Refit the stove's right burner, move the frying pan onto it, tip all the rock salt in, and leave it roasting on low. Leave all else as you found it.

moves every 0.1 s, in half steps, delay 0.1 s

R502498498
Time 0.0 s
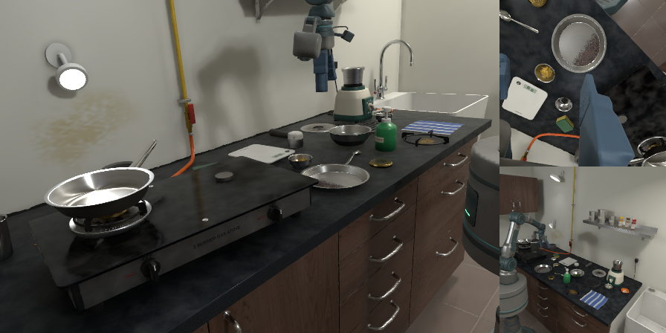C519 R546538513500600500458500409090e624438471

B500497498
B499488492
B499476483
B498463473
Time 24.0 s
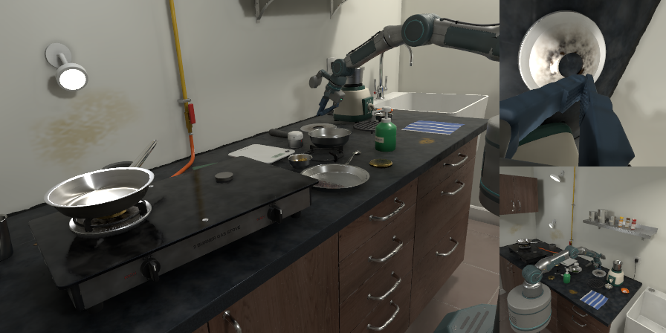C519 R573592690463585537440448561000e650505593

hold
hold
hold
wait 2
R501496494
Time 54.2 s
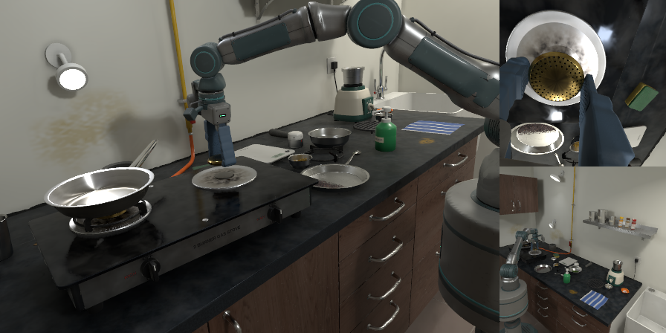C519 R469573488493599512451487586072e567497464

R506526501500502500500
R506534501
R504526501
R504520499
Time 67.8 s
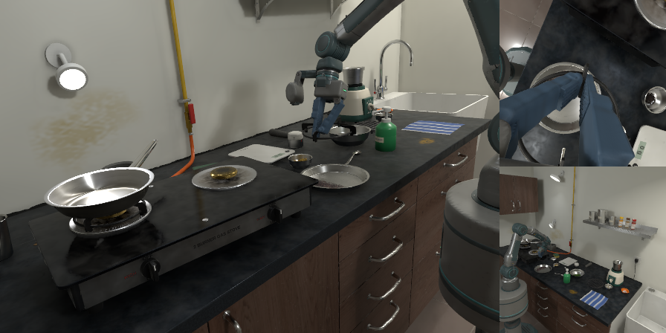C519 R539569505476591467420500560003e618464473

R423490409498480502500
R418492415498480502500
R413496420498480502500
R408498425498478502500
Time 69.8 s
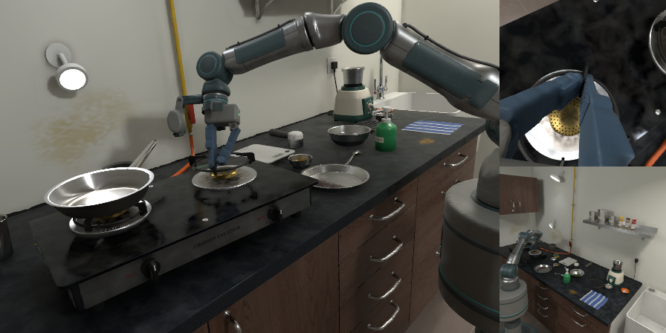C519 R472573465494588453401500513003e566500471

R504502501
R504516501
R504528501
R504526501
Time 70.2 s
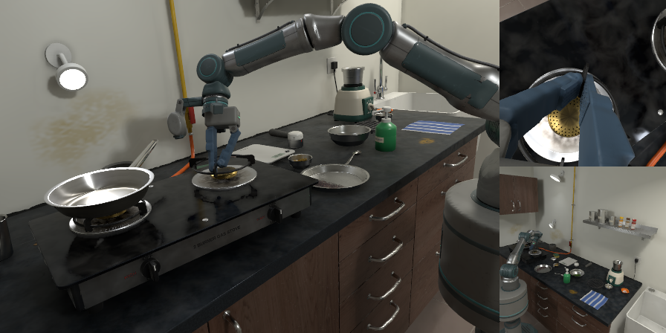C519 R472576465494588453401500513003e566501471

R504520501
R504516501
R504512501500500500510
R504504501500500500508
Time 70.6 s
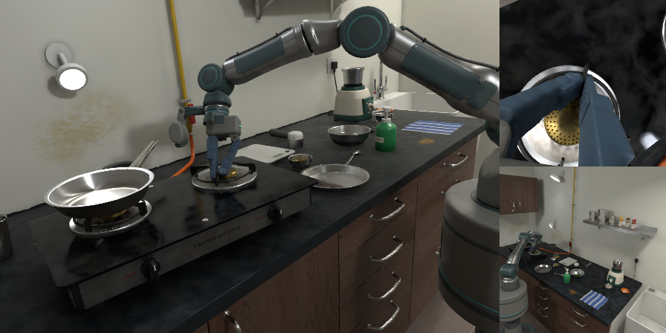C519 R472581465494588453401500513003e565501471

hold
hold
hold
hold
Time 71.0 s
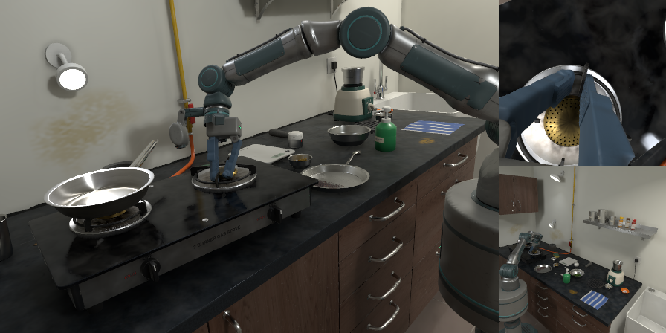C519 R472581465494588453401500513014e565502472

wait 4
R506496501
hold
hold
hold
R500480500
R494462497502500502500
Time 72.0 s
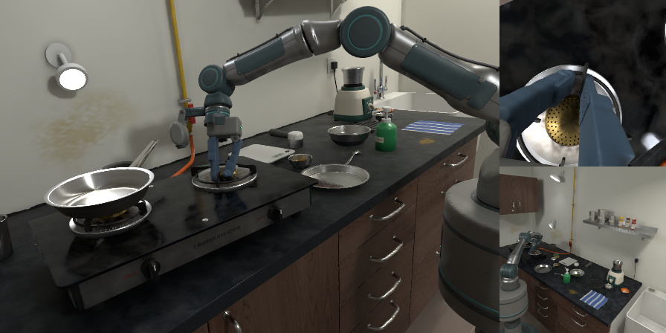C519 R472581465494588453401500513014e565501472

R481454479509500509500
R466458456517500519508
R453462438525502524500
R447462433528502529500
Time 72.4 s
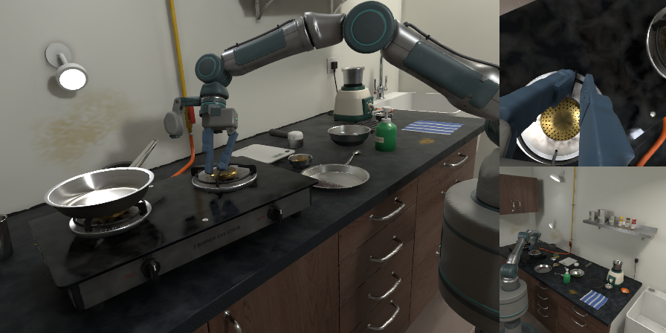C519 R468574461489590458401494513014e566498468

R445460435528502531500
R445456435530500531500
R443452435530500531500
R445454433530502529500
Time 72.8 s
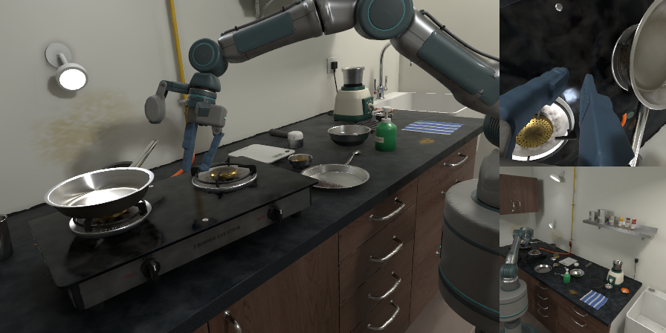C519 R457566448470593476405472510022e569492456

R447460437528502529500
R451468440526502526500
R461480454521500521500
R475488466514500514500
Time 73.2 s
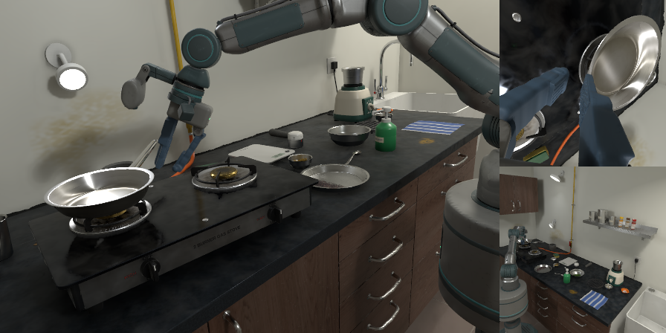C519 R444558434452587496413452503022e570492443

R490492484507500507500
R499496496
hold
R504498501
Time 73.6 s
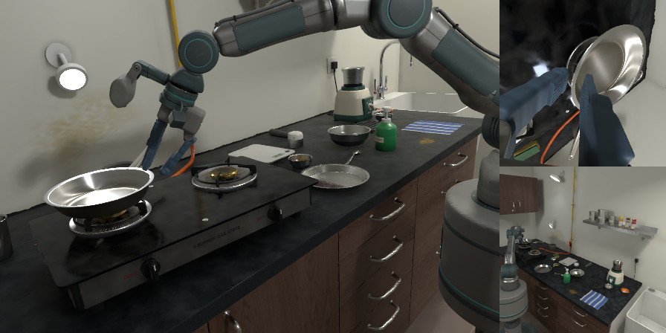C519 R441558431448585500415448501022e570492441

hold
R500504500
R493518503
R485536506
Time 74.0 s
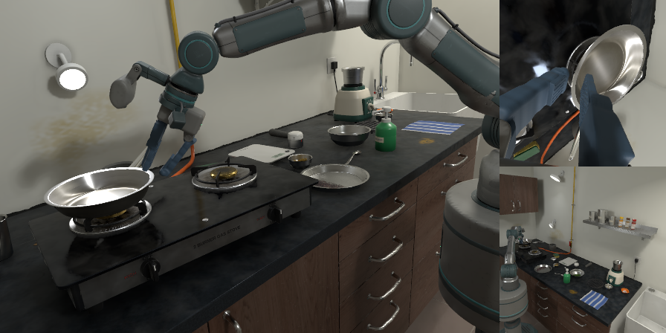C519 R441558431448585500415448501022e569492441

R479548507
R477548505
R481540503
R488530502
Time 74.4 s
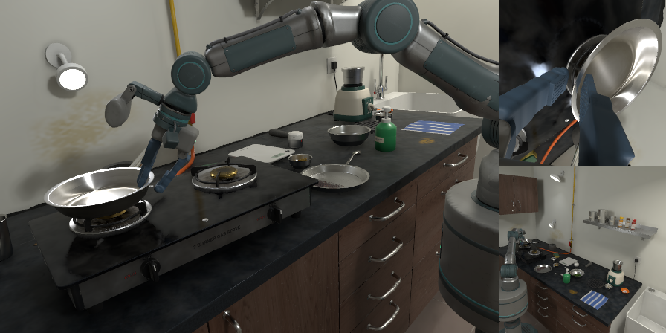C519 R436569432448585500415448501022e563500441

R492524501
R496516501
R500506500
R502498500
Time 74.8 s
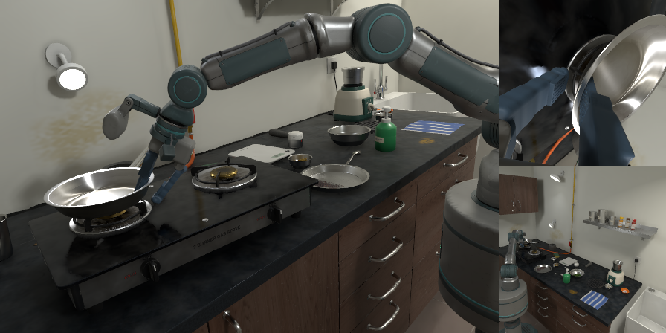C519 R434573432448585500415448501022e562503441

R504498501500500500478
hold
hold
hold
hold
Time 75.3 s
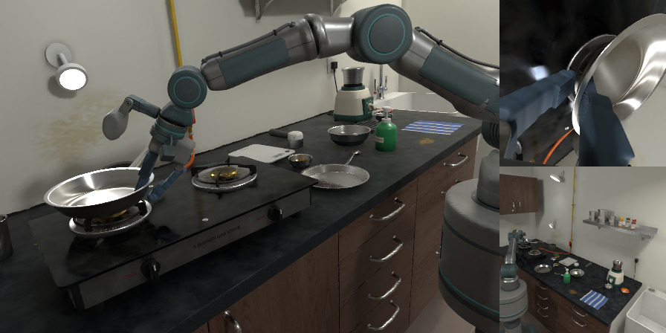C519 R434573432448585500415448500006e561503441

R504496501500502500500
hold
hold
hold
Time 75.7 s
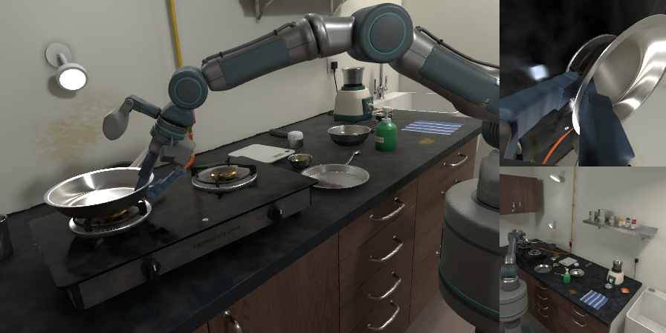C519 R434573432447585500415447501006e562503441

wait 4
R504478503
R508460503
R522452514500506502500
R543458525501510504500
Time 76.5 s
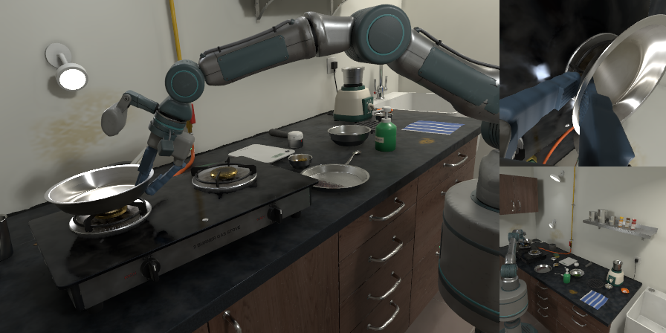C519 R435569433450586501414450502006e563501442

R570472543501516504500
R591480556502522502500
R602490564502526502500
R603492564502526500500
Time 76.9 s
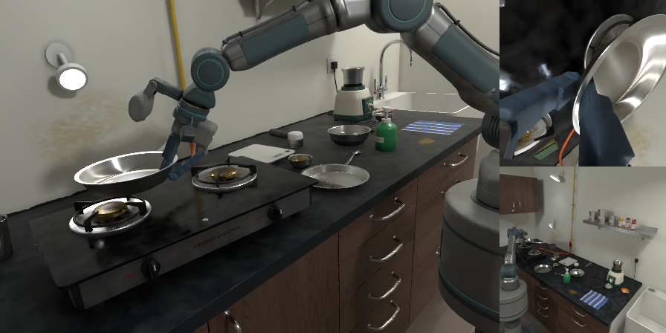C519 R449567442450586507415449513006e572489444

R603496564502524500500
R603496566502524500500
R603496566504526503500
R603496566504526503500
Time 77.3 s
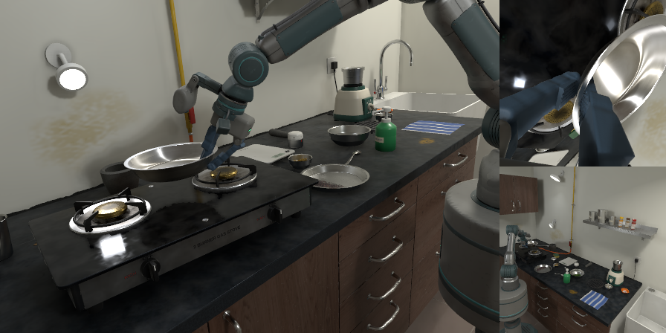C519 R469567455453587515418450528006e586476447

R598494561503524505500
R589494556503522505500
R570494545506518503500
R548494530504512503500
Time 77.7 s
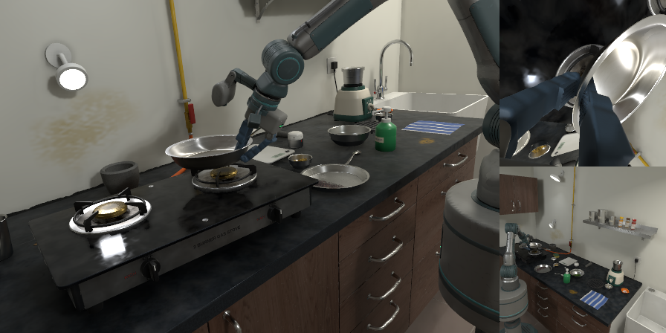C519 R489568468455586524425449542006e602467450

R522492514504506503500
R509492505
hold
R502492500
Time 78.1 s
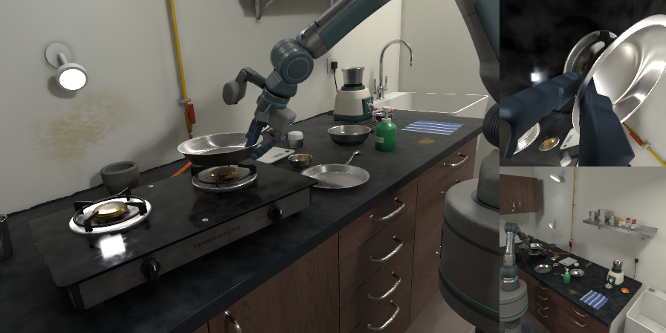C519 R492568470456586526426449544006e603466451

R502490500505500505500
hold
R502492500
hold
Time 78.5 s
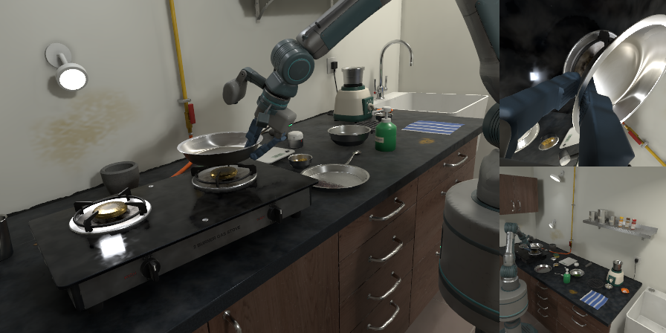C519 R492568470455585527427448544006e604466450

R504492503503500505500
R504494501
R504500501
R500510500
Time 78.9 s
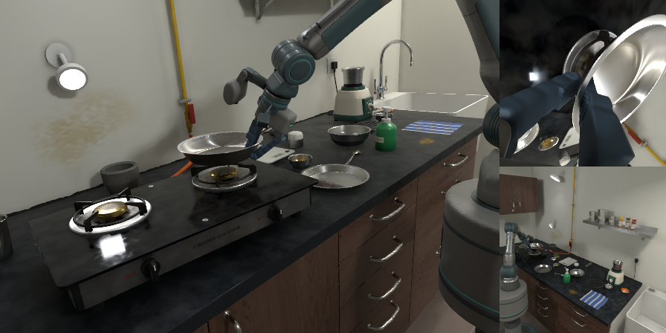C519 R492568470455585527427447543006e604466450

R500514502503500505500
R502512502
R504508503
R502508500502500500514
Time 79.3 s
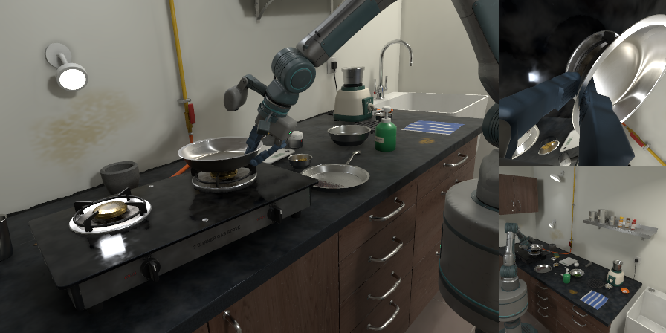C519 R491572470454585527427447543006e602467451

R502504500
hold
hold
hold
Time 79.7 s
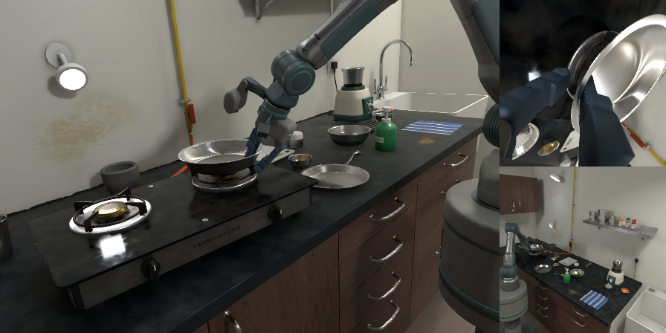C519 R491573470454585527427447543020e601467451

R504500501500500500500
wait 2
R502496500
hold
R506488499
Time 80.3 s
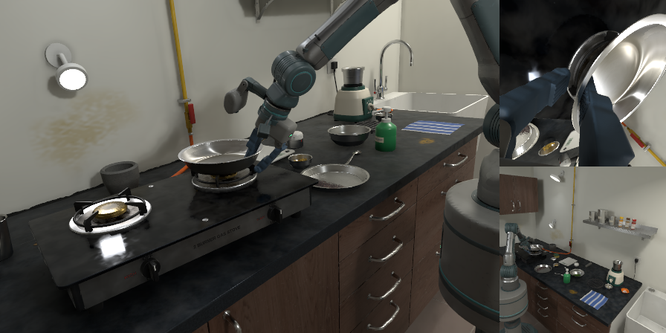C519 R491573470454585527427447543020e601467451

R511474496
R520452489
R531432482
R531410482500500500524
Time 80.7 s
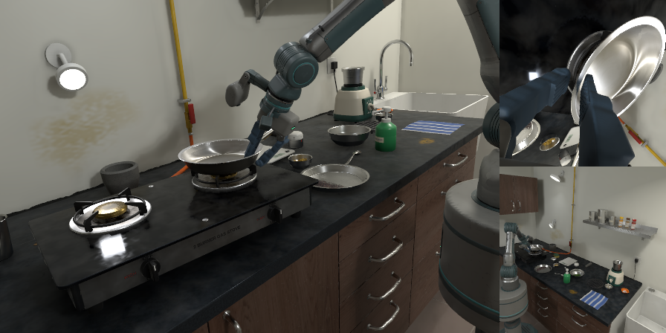C519 R494565468454585527427447543020e607465450

R520394489
R507386497500500500540
R500384500500500500540
R502416500500500500540
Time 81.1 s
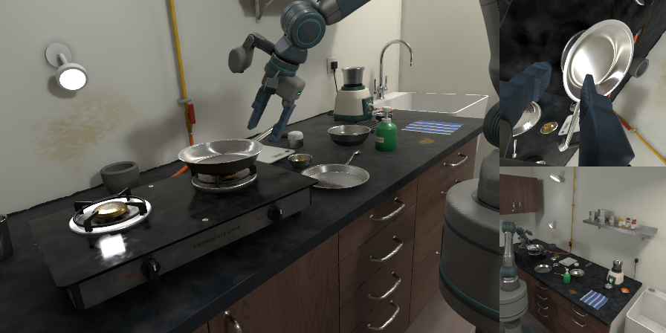C519 R497547467454585527427447543060e615462449

R504474501500500500526
R504534501
R502572500
R502578500
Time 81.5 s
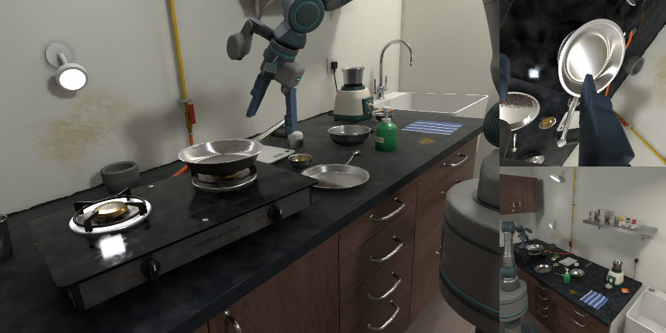C519 R497544467454585527427447543090e617461449

R504562501
R504534501
hold
hold
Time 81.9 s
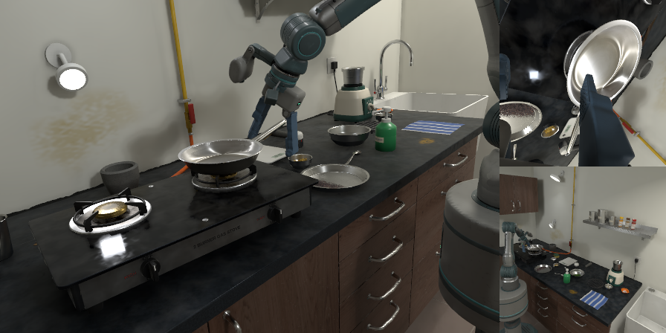C519 R497556467454585527427447543090e613462449

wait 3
R502498500
R502500498
hold
hold
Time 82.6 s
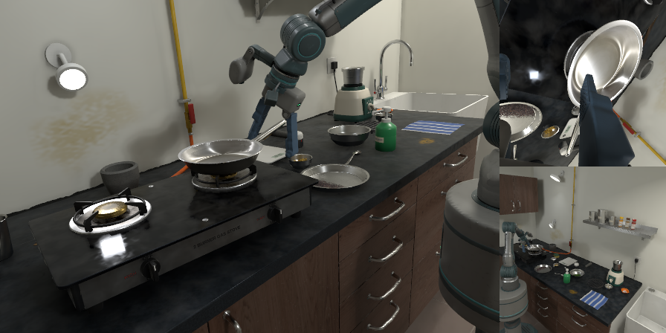C519 R496556467454585527427447543090e613462449

hold
B500498500
B500494500
B500486500
B500478500
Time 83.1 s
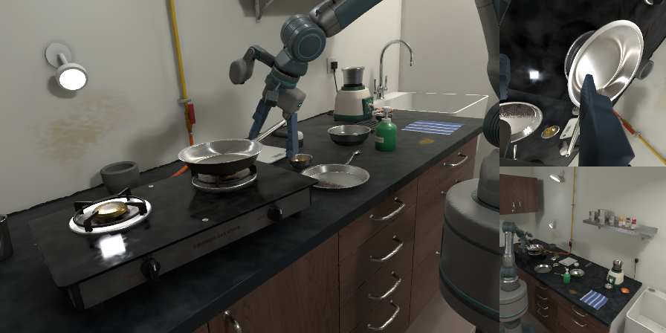C519 R497556468454585527427447543090e614462451

B500470500
B500463500
B500456500
B500450500
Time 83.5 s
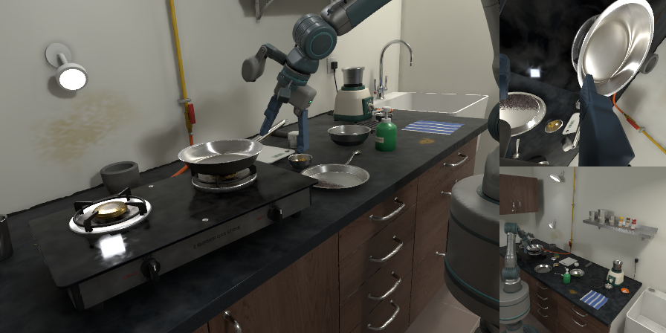C519 R507556477454585527427447543090e625462461

B500444500
B500438500
B500434500
B500430500
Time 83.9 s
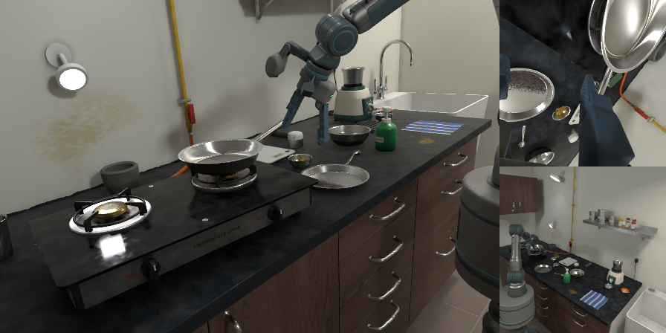C519 R520556490454585527427447543090e637462473

B500427500
B500424500
B500422500
B500422500
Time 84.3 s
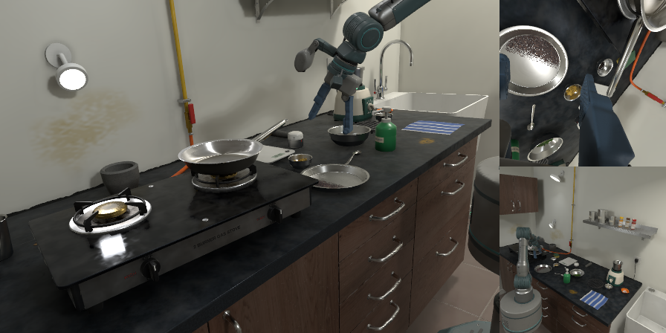C519 R544556513454585527427447543090e663462499

B500422500
B500423499
B500424500
B500426500
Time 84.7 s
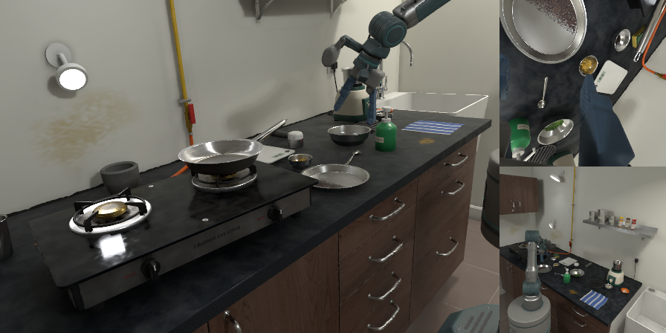C519 R564556533454585527427447543090e680462515

B499429500
B499433500
B500438500
B500444500
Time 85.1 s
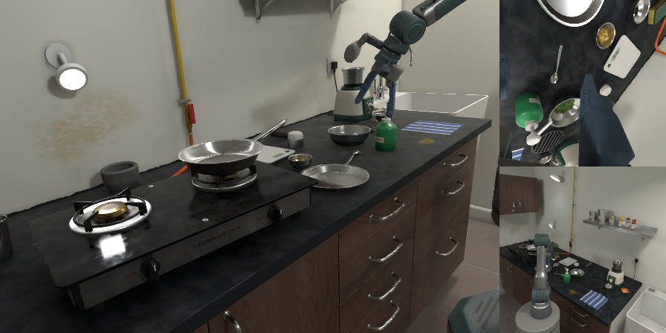C519 R585556553454585527427447543090e701462535

B500450500
B500456500
B500462500
B500469500
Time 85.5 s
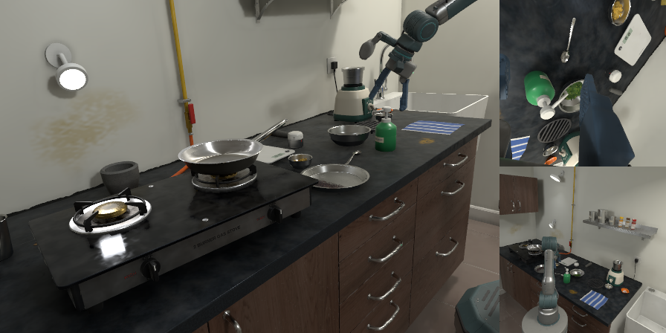C519 R601556569454585527427447543090e718462552

B500477500
B500485500
B500493500
hold
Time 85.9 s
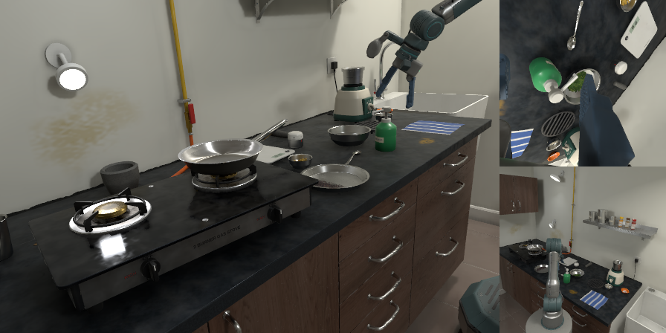C519 R607556575454585527427447543090e723462557

hold
hold
hold
R511498518498502502500
